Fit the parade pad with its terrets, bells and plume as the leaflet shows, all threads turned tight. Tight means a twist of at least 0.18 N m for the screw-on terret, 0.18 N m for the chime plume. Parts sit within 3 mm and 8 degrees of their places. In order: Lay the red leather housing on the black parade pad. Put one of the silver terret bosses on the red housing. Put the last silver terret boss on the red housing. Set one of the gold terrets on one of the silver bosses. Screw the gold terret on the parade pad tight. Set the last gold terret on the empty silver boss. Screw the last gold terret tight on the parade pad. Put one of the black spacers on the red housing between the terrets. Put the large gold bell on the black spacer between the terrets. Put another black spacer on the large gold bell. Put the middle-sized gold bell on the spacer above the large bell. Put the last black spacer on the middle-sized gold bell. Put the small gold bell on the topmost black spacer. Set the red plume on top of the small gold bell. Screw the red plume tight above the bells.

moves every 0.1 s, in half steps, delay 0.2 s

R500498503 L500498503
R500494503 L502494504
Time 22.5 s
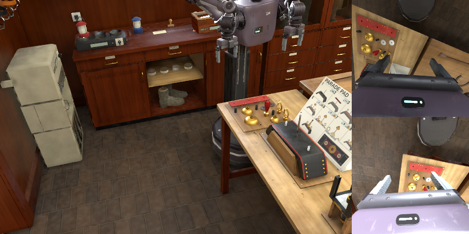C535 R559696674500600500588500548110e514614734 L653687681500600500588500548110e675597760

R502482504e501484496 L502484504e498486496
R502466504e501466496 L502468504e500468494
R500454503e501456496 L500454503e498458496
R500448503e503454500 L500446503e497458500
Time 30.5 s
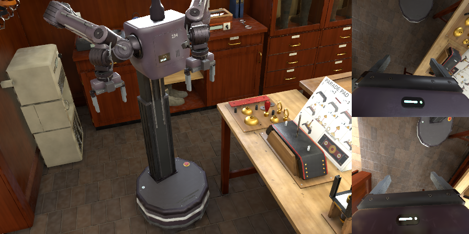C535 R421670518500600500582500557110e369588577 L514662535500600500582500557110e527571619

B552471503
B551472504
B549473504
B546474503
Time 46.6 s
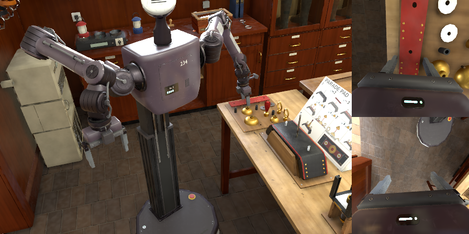C535 R433670441500600500580500559110e380588494 L589767665517598504523500403070e544631649

L500498500500500500460
L500498500500500500490
L500500500500500500490
L497500500500500500490
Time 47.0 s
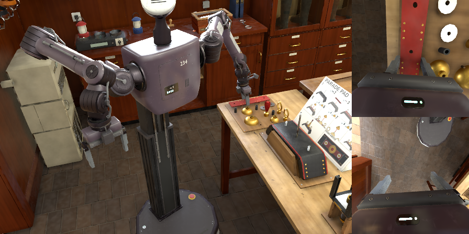C535 R433670441500600500580500559110e380588494 L589767665517598504523500403055e544631649

hold
hold
L500498500
hold
hold
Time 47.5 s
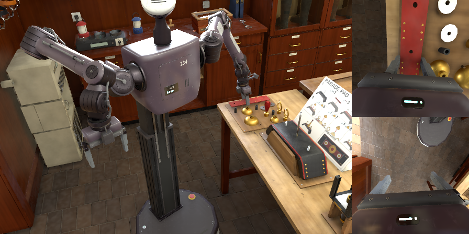C535 R433670441500600500580500559110e380588494 L589767665517598504523500403055e544631649

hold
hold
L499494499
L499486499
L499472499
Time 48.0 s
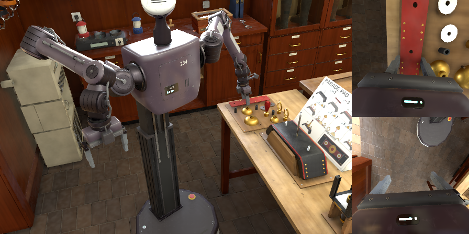C535 R433670442500600500580500559110e380588494 L589766665517599504523500403055e544631649

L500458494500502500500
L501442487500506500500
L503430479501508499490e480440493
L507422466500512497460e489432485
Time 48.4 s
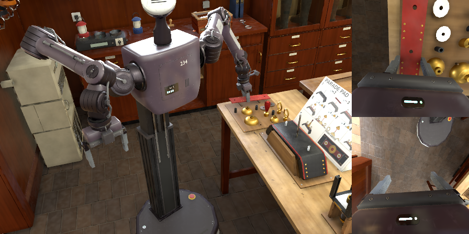C535 R433670442500600500580500559110e380588494 L589759665517599504521500402056e543626648

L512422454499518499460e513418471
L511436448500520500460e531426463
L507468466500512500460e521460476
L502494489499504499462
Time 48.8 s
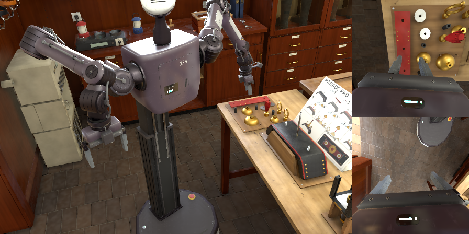C535 R432670442500600500580500559110e380588494 L591743657518598502510500401045e542611644

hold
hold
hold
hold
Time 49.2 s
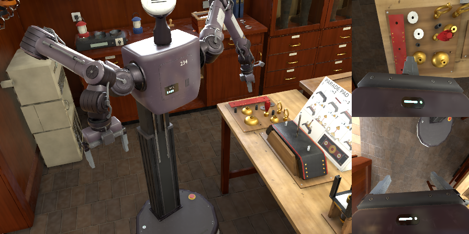C535 R433670441500600500580500559110e380588494 L592740654519598501507500400000e544605641

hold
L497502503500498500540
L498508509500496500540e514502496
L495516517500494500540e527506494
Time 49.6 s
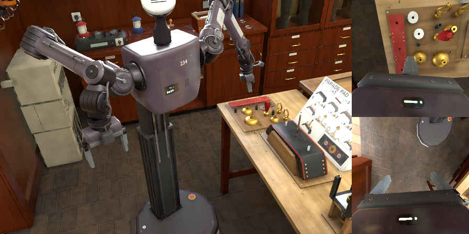C535 R433670441500600500580500559110e380588494 L592741654519598501507500400000e544606641

L491524525500492500540e521514500
L490528529500490500540e512524508
L492530530501488501538e508528510
L492528527501488501500
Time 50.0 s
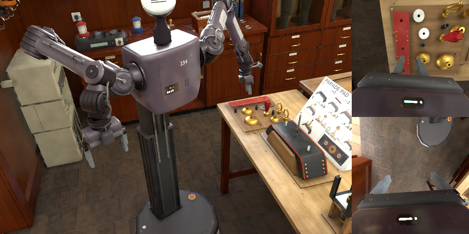C535 R433670441500600500580500559110e380588494 L591745658518598502512499401039e548607641

L491522525500490500500
L492514515500494500500
L495508509500496500500
hold
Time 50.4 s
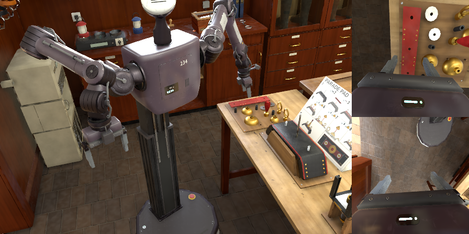C535 R433670442500600500580500559110e380588494 L589751664517598503520500402070e549613643

hold
hold
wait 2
L499508499
L499518499
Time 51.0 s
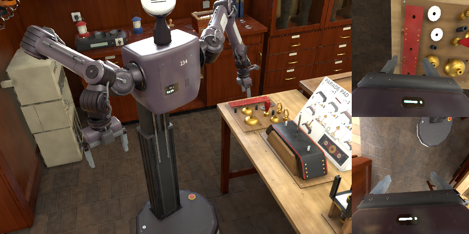C535 R433670441500600500580500559110e380588494 L589752664517598504521500402070e549614643

L499534499
L500548497
L501548499500502500500e506544508
L500540500e463552523
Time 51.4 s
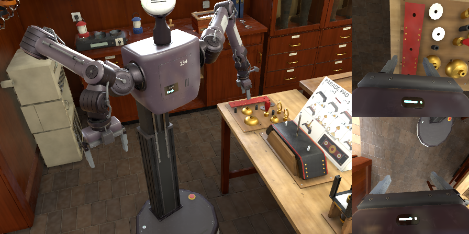C535 R433670441500600500580500559110e380588494 L589756664517598504522500402070e551618644

L497528500e449544524
L496518499e463532515
hold
L499500499
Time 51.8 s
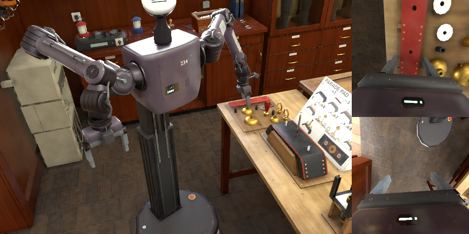C535 R433670441500600500580500559110e380588494 L589765664517598503521500402070e546629648

hold
L500498500500500500460
L500498500500500500460
L500498500500500500460
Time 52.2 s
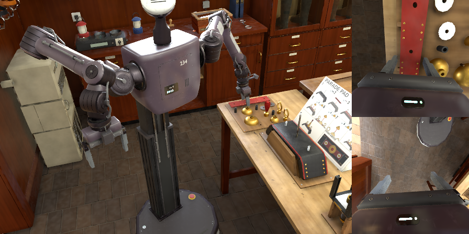C535 R433670441500600500580500559110e380588494 L589766664517598503521500402070e544631649

hold
L499500499500500500460
L499500499500500500490
L499498499500500500490
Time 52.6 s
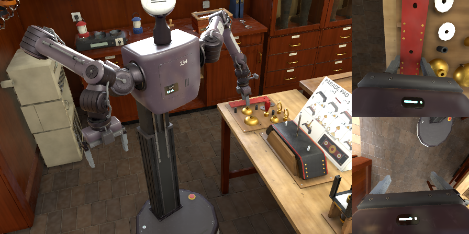C535 R433670442500600500580500559110e380588494 L589766664517598503521500402055e544631648

L500498500500500500490
hold
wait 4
L499494499
L499484499
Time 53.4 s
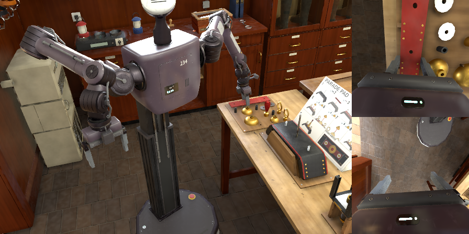C535 R433670442500600500580500559110e380588494 L589766664517598503521500402055e545630648

L498470496500502500500
L499458489500504500500
L503444479500508500500
L507432466501512499500e484444491
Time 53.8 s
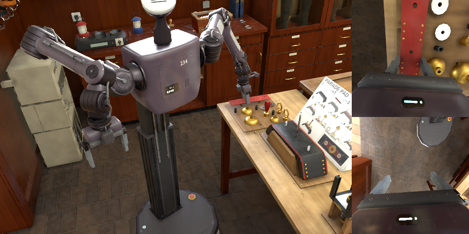C535 R433670442500600500580500559110e380588494 L589762663517598503520500402055e544627648

L510428450500518497500e493434483
L514428437500524497500e521422468
L517434424500530500500e529426462
L519440413499532499500e528436460
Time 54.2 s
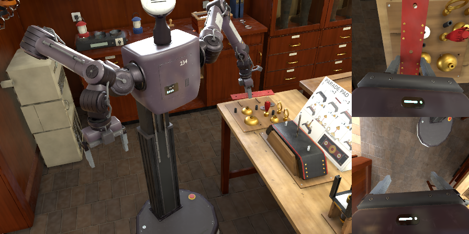C535 R433670442500600500580500559110e380588494 L591747655519598502508500400055e542615646

L521446408499534499500e522442461
L521450408499534499500
L521450408500534497500
L521448408500536497500
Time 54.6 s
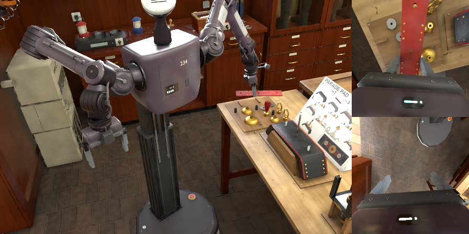C535 R433670441500600500580500559110e380588494 L596734635519598497483500401055e548599637

L519448407497536497500
L519450407497534497500
L519450407499534499500e491490495
L519450407499536499500e494496500
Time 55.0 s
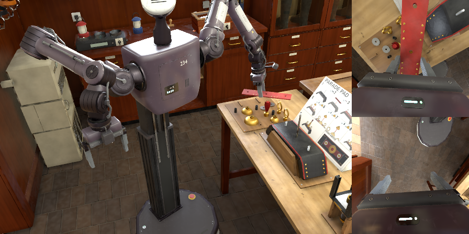C535 R433670441500600500580500559110e380588494 L600723614519598491457500410055e548592631

L521450408499536499500e504494493
L519450410499534499500e512492487
L518450408497534497500e513506498
L519450407496536499500e517532520
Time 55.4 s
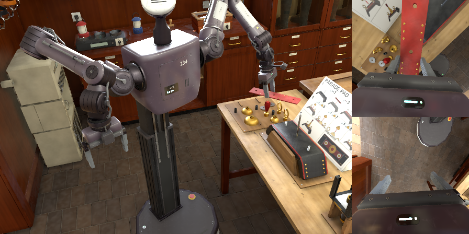C535 R433670441500600500580500559110e380588494 L605712593517598486434500425055e547589629

L519450407497536500500e529540521
L519450410499534499500e543526501
L519456410499534499500
L519464410497534497500
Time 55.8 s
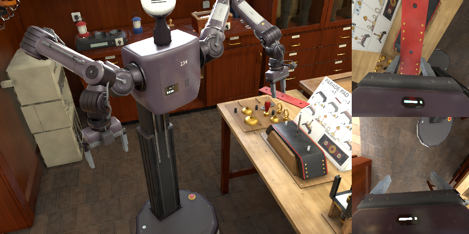C535 R433670441500600500580500559110e380588494 L609701573513597480416500445055e552594631

L515480417496532499500
L512498430497526500500
L510514447499520499500
L507526463499516499500
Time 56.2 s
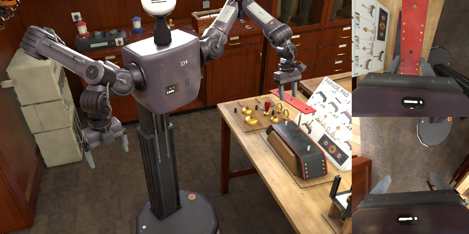C535 R433670441500600500580500559110e380588494 L613695553508597476405500468055e564597627

L503530479499510499500
L501530493
L499522499
L497512500
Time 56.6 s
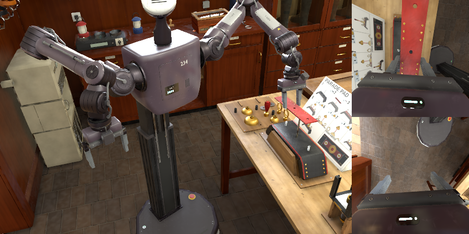C535 R433670441500600500580500559110e380588495 L615701546506597475403500477055e574603622

L497504500
hold
hold
hold
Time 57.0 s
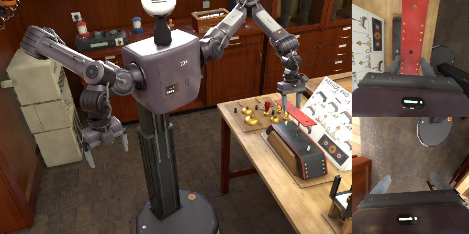C535 R433670441500600500580500559110e380588495 L615704546506597475403500477055e575604622

hold
hold
hold
hold
hold
L497498503
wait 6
L504498504
L510500507
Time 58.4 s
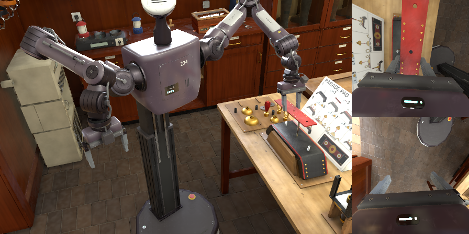C535 R433670441500600500580500559110e380588494 L615704546506597475403500477055e575604622

L519502509
L529504510
L529504510
L526504510
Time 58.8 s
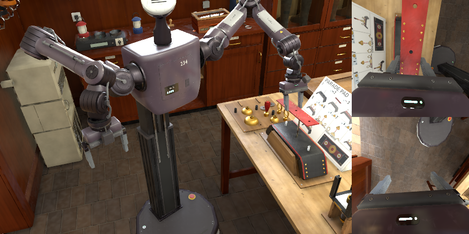C535 R433670441500600500580500559110e380588494 L619704547506597475403500477055e576605621

L519502509
L509500505
L503498503
hold
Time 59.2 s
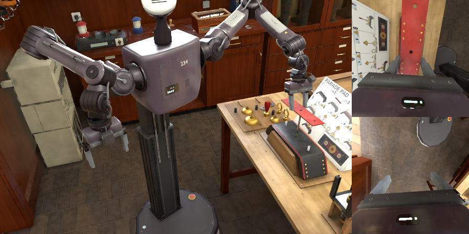C535 R433670441500600500580500559110e380588495 L624706549506597475403500477055e577606620

hold
L497498500
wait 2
L499500501
L497504500
L496508502
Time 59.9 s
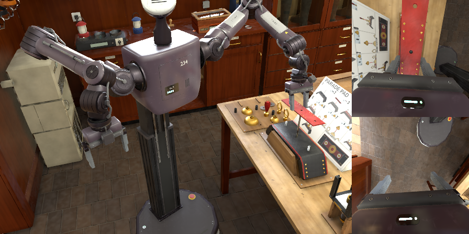C535 R433670441500600500580500559110e380588495 L625706549506597475403500477055e578606620

L497508503
L499506501
L499504501
L497502500
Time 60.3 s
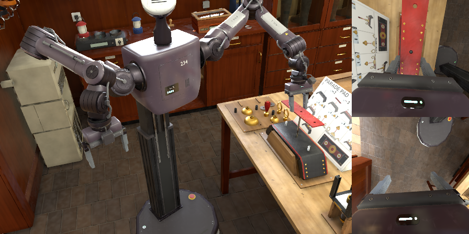C535 R433670441500600500580500559110e380588495 L625708549506597475403500477055e578607620

hold
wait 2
L497500503
L497504506
L497506506
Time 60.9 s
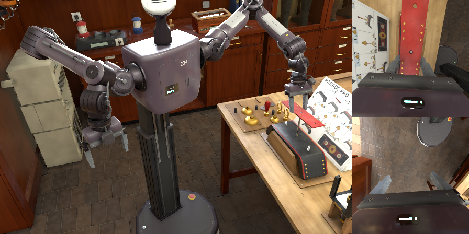C535 R433670441500600500580500559110e380588495 L625708549506597475403500477055e579608620

L497506503
L497506503
L497506503
L497506503
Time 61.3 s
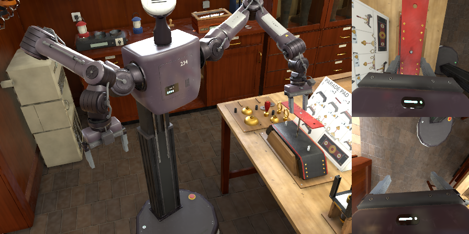C535 R433670441500600500580500559110e380588495 L625710549506597475403500477055e579608620

hold
hold
hold
L497500503503500500500
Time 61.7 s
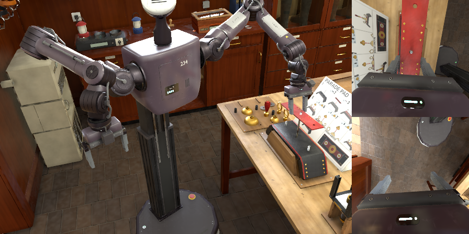C535 R433670441500600500580500559110e380588495 L625711549506597475403500477055e579609620

L497504503504500501500
L497508500509500502500
L497510500511500502500
L500516500509500502500
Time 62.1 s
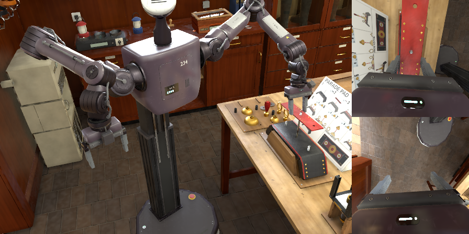C535 R433670441500600500580500559110e380588495 L625712549506597477403500477055e580609619

L500522500504500501500
L497534500
L497544500
L499550501
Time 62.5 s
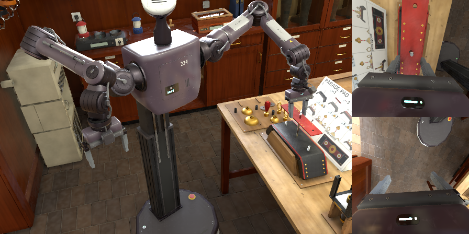C535 R433670441500600500580500559110e380588495 L625717549504598483403500477055e584614617

L499552501
L497548500
L497542500
L499530501
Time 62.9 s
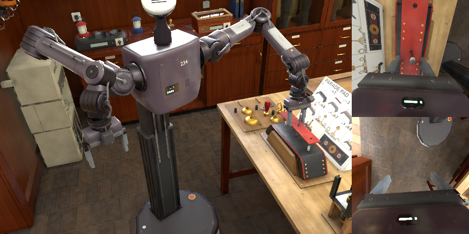C535 R433670441500600500580500559110e380588495 L625728549504598483403500477055e587622616

L496520502
L497514500
L499510501
L499508501
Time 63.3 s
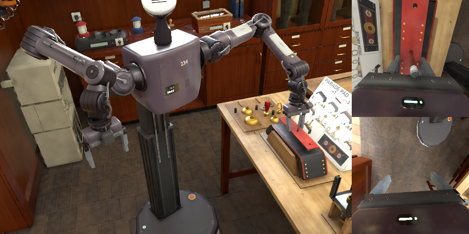C535 R433670441500600500580500559110e380588495 L625735549504598483403500477055e588629616

L496506502
L497502503
L499500501
hold
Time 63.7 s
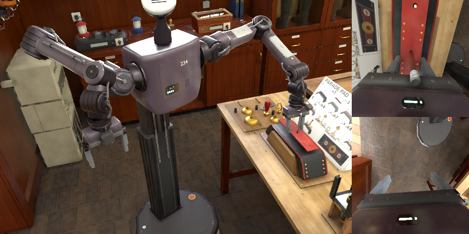C535 R433670441500600500580500559110e380588495 L625737549504598483403500477055e589631616

hold
L497502503
L497506503
L497508500
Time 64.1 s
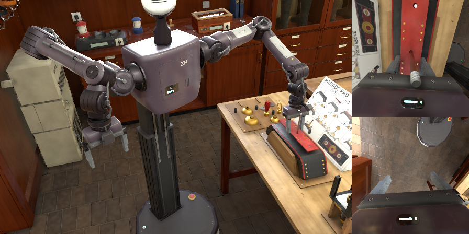C535 R433670441500600500580500559110e380588495 L625737549504598483403500477055e589632616

L497510500
L497512500
L499510501
L499508501
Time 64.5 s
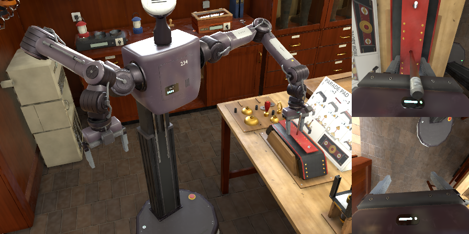C535 R433670441500600500580500559110e380588495 L625740549504598483403500477055e589634617

L499506501
hold
hold
hold
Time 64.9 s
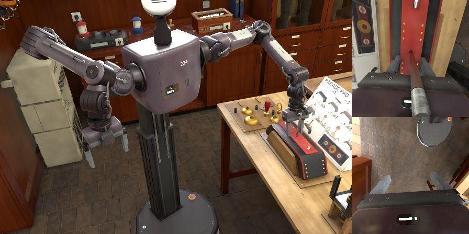C535 R433670441500600500580500559110e380588495 L625742549504598483403500478055e589637617

L497498500500500500515
hold
hold
hold
hold
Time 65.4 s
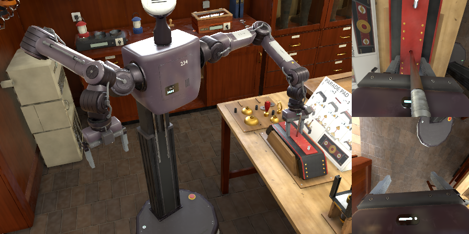C535 R433670441500600500580500559110e380588495 L625742549504598483403500478055e589638617

hold
L497498503
hold
hold
hold
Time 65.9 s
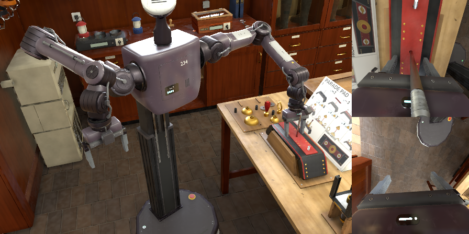C535 R433670441500600500580500559110e380588495 L625742549504598483403500478070e589638617

L497492500
L499484501
L497470503
L498460509500498500487
L497454521503492500500
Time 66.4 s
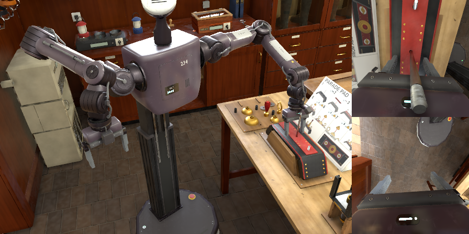C535 R433670441500600500580500559110e380588495 L625741549504598483403500478070e589636617

L498456538503484500500
L499462555501476501500
L500472572501470501500
L501490589503464503500
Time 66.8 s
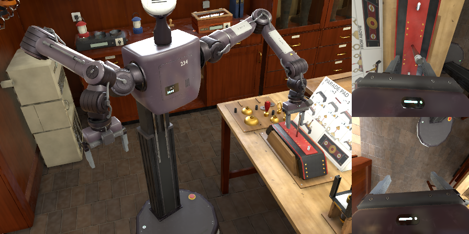C535 R433670441500600500580500559110e380588495 L625732553505599485404500471057e587621616

L501506600504460501500
L503514605504458501500
L501516606503456503500
L500516605504456504500
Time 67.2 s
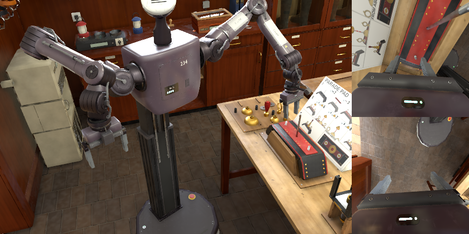C535 R433670441500600500580500559110e380588495 L625729572508599488415500447057e581608618

L500516605504456504500
L498516603503456503500
L498516603503456503500
L500516605502456504500
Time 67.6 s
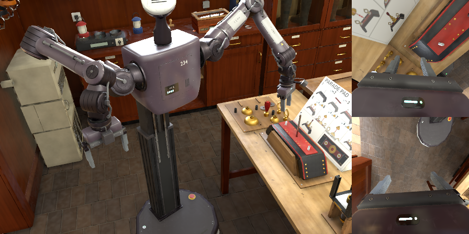C535 R433670441500600500580500559110e380588494 L626733595508600494438500421057e577605620

L499516606502458504500
L498516603502458504500
L497516602502456504500
L498516603502456504500
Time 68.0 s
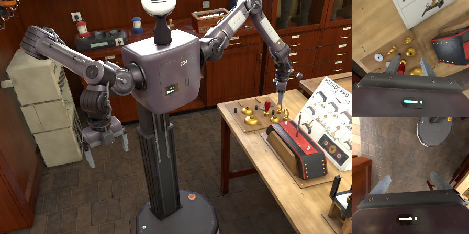C535 R433670441500600500580500559110e380588494 L626737618506600498468500405057e576606622

L498518601502458504500
L499524588502462504500
L498530574500468503500
L497534557499476501500
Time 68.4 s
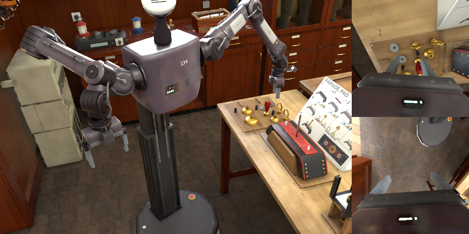C535 R433670441500600500580500559110e380588494 L626741641502600500501500400057e577612625

L498536541500484500500
L498536523501490501500
L498530509
L497520503
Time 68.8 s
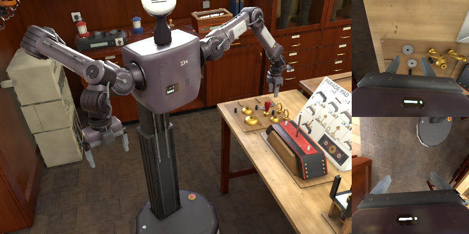C535 R433670441500600500580500559110e380588494 L626749654500600500521500402057e580622626

L497512500
hold
hold
hold
